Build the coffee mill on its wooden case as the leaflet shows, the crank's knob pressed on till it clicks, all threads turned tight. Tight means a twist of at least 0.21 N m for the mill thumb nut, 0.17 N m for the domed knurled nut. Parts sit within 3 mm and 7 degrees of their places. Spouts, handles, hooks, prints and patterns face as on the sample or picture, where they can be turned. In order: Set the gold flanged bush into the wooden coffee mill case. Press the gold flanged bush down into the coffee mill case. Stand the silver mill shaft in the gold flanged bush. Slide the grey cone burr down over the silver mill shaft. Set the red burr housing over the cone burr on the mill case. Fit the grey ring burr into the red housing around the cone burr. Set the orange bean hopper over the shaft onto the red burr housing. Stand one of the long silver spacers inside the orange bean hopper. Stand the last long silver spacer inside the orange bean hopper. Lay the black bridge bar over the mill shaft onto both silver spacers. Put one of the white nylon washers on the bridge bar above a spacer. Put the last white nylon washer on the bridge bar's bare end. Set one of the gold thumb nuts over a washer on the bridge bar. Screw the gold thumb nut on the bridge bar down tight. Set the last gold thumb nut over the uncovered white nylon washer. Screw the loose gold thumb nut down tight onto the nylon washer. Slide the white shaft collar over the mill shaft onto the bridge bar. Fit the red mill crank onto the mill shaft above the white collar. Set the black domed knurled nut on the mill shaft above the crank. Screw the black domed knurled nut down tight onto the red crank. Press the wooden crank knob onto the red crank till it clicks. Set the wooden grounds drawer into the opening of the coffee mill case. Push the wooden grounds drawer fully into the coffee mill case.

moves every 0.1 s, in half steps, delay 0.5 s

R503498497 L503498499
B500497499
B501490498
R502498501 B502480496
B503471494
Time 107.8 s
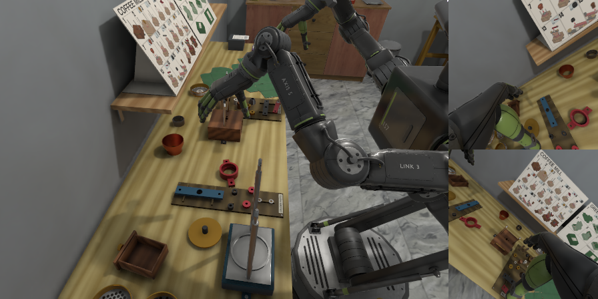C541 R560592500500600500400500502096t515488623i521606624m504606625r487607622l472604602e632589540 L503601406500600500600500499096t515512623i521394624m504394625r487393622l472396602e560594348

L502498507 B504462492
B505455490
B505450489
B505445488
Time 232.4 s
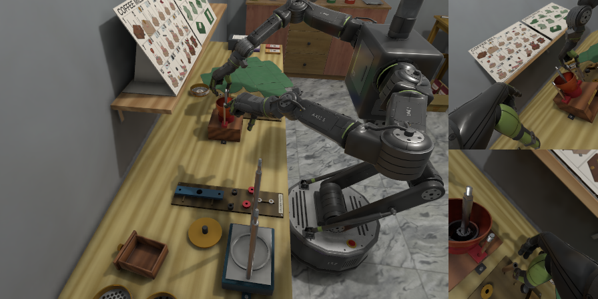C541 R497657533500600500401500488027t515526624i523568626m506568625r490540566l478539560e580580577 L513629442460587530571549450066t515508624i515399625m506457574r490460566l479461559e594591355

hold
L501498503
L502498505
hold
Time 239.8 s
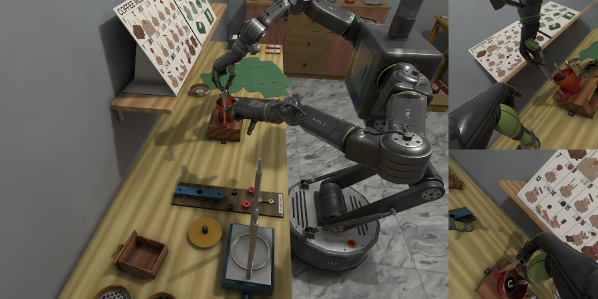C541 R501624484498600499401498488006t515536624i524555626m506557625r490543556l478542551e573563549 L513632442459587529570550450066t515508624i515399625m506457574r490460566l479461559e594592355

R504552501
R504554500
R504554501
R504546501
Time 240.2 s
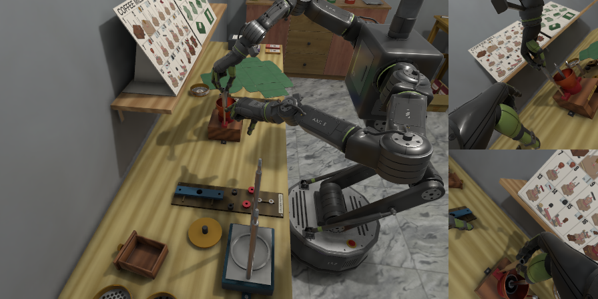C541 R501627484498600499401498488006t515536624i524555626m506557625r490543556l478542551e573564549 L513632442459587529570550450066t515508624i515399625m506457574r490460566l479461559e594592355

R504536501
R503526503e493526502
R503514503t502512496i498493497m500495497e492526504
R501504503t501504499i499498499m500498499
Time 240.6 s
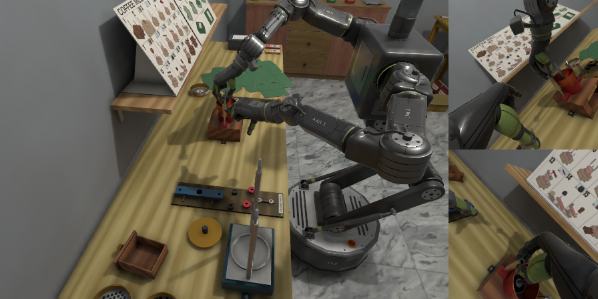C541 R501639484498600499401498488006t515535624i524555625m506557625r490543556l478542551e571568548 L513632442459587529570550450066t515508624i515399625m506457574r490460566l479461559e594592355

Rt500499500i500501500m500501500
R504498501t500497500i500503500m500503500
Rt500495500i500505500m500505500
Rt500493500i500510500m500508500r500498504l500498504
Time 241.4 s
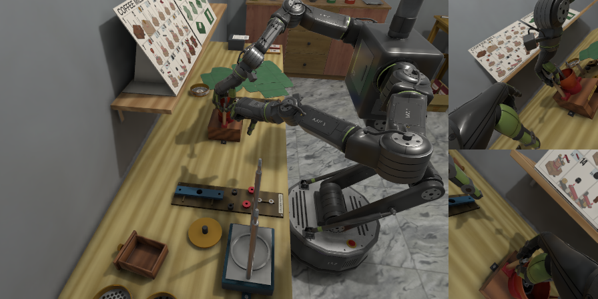C541 R501647484498600499401498488011t515532624i524558626m506559625r490543556l478542551e569576549 L513632442459587529570550450066t515508624i515399625m506457574r490460566l479461559e594592355

Rl500500502
Rr500500502
Rr500500502l501500501
R502494501l501500501
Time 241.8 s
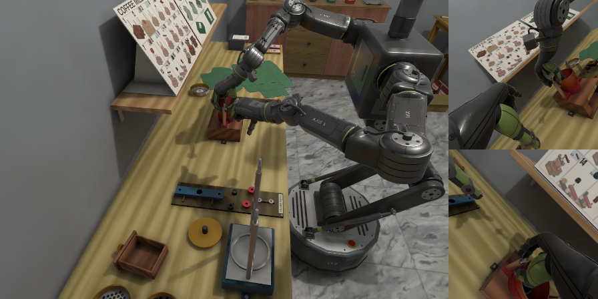C541 R501647484498600499401498488023t515528624i524566626m506566625r490541562l478540555e569576549 L513632442459587529570550450066t515508624i515399625m506457574r490460566l479461559e594592355

R502478501r500499501
R502456501l500499501
R503432503
R502416505t500498501i500502500m500502501
R500412523502504501500e517458511
R498424546500508500500t500498500e520458520
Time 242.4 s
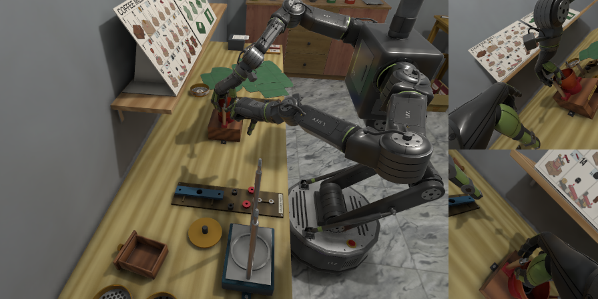C541 R501647484498600499401498488023t515528624i524566626m506566625r490541565l479540558e569575549 L513632442459587529570550450066t515508624i515399625m506457574r490460566l479461559e594592355

R497460571501514498500m500501500e518480537
R496502590501518498500e514502548
R494524598501520498500e514510550
R492528597500520500500e514512548
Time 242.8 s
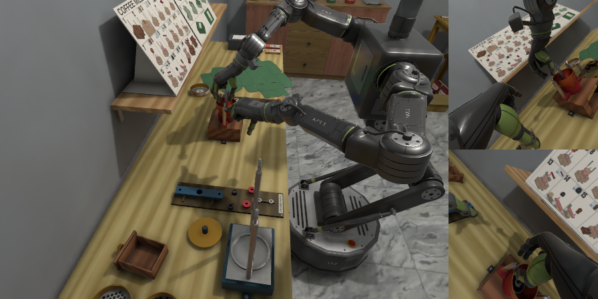C541 R501634484498600499401498488024t515527624i524566626m506566625r490540566l478539559e571570550 L513632442459587529570550450066t515508624i515399625m506457574r490460566l479461559e594592355

R494528598500522500500e515514546
R494528598501522498500e514516542
R494530596501520498500e515516540
R494534596500520500500e514518537
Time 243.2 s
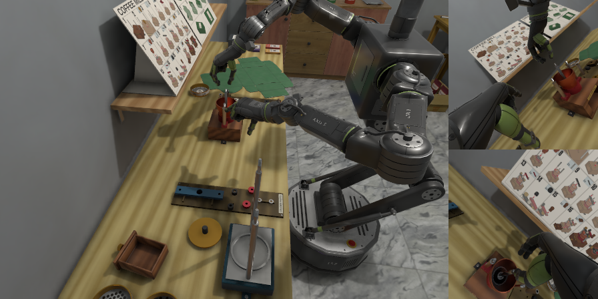C541 R500625499499600500400499498028t515525624i524568626m506568626r490540566l478539559e575565559 L513632442459587529570550450066t515508624i515399625m506457574r490460566l479461559e594592355

R495546588500518500500
R497560578503516499500
R498572557503512499500
R498574535500508500500
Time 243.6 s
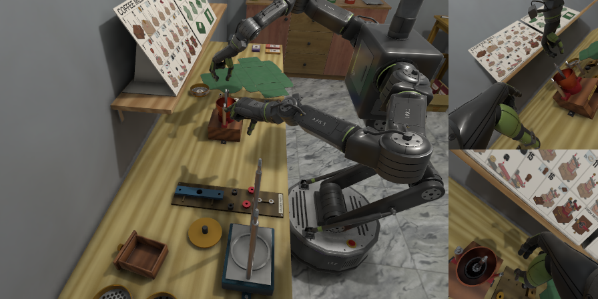C541 R498632520499600500401500514028t515525624i524568626m506568626r490540566l478539559e579567569 L513632442459587529570550450066t515508624i515399625m506457574r490460566l479461559e594592355

R500562517e492530499
R502542507e493516495
R502520501
hold
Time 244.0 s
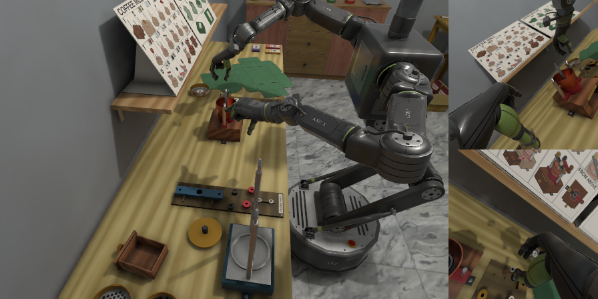C541 R496642539500600500404500528028t515525624i524568626m506568626r490540566l478539559e581573576 L513632442459587529570550450066t515508624i515399625m506457574r490460566l479461559e594592355

hold
hold
hold
hold
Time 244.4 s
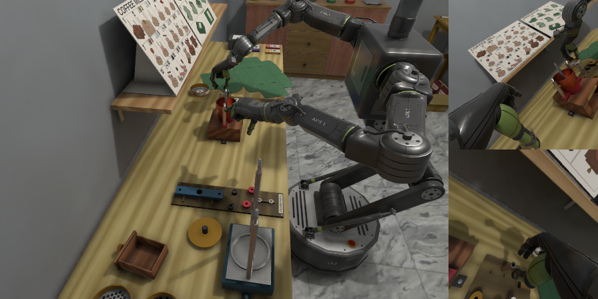C541 R496656544501600500405500531028t515525624i524568626m506568626r490540566l478539559e580580577 L513632442459587529570550450066t515508624i515399625m506457574r490460566l479461559e594592355

R503498499
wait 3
R503518503
R505536504499502502500
R503540503
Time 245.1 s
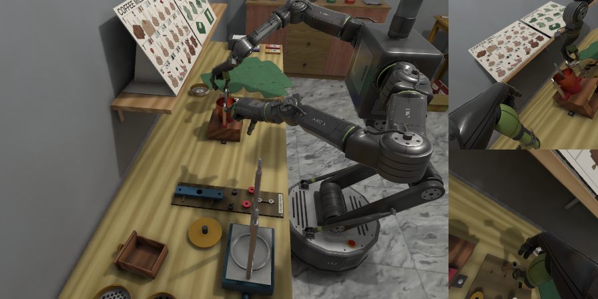C541 R496657544500600500405500531028t515525624i524568626m506568626r490540566l478539559e579580577 L513632442459587529570550450066t515508624i515399625m506457574r490460566l479461559e594592355

R502532501
R502518501
R502504501
hold
Rt500505500i500494500m500494500
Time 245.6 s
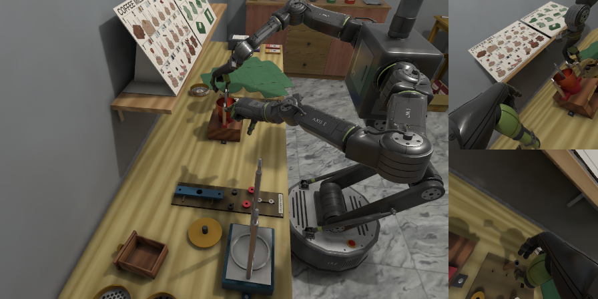C541 R496661544500600500405500531028t515525624i524568626m506568626r490540566l478539559e579582577 L513632442459587529570550450066t515508624i515399625m506457574r490460566l479461559e594592355

hold
Rt500505500i500494500m500494500
Rt500504500i500494500m500494500
Rt500504500i500494500m500494500
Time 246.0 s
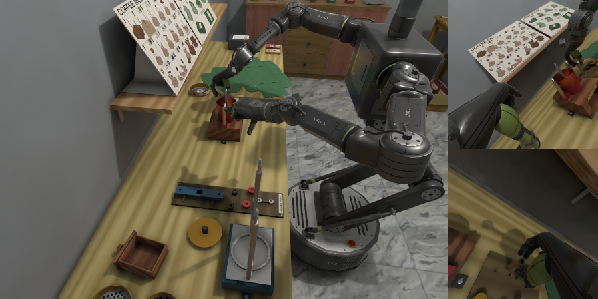C541 R496666544500600500405500531028t515525624i524568626m506568626r490540566l478539559e578585576 L513632442459587529570550450066t515508624i515399625m506457574r490460566l479461559e594592355

Rt500504500i500494500m500494500
Rt500502500i500493499m500494499
Rt501504499i499497499m500498499
Rt501511497i498496498m500497498r500501498l501500498
